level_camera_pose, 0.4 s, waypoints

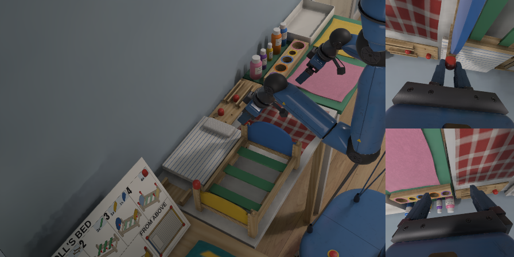R 337 1183 1396, -42 87 27, -54 0 -84, 94. L 81 1156 1146, -42 87 27, -54 0 -84, 25. Base. Camera 1312, -6 72 69, 100 9 0
R584796599458587527446500416094 L520789536458587527446500416025 B500500500

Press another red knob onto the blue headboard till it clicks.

L520792536458587527446500416000
